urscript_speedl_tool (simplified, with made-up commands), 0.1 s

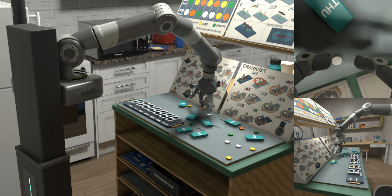R 295 648 1765, -4 99 13, -23 -14 96, 34, tips 0 -30 158, 30 123 158, 0 28 160, -30 124 157. Base. Camera 702, 0 32 95, 100 0 0

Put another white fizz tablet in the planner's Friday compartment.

speedl(in_tool([-0.069, -0.019, 0.033, 0.00, 0.00, 0.00]), a=5)
rq_move(197)
set_thumb([0.000, 0.000, 0.000])
set_index([0.000, 0.000, 0.000])
set_middle([0.000, 0.000, 0.000])
set_ring([0.000, 0.000, 0.000])
set_base([0.000, 0.000, 0.00])
